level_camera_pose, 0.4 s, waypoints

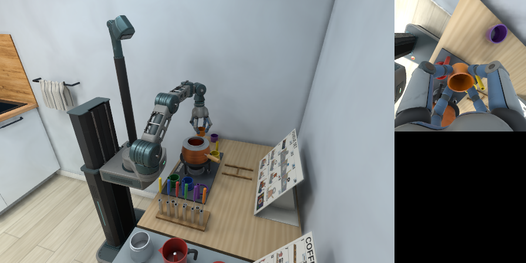R 25 660 1191, 6 100 -8, 87 -9 -48, 52, tips 0 -35 157, 36 0 157, 0 36 157, -34 0 157. Base. Camera 1671, 0 49 87, 100 0 0
R506665548506600492587491452052t500500500i500500500m500500500r500500500 B500500500

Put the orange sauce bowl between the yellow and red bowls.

R508669531504599485567486427037t500510497i486500495m500485495r516500494
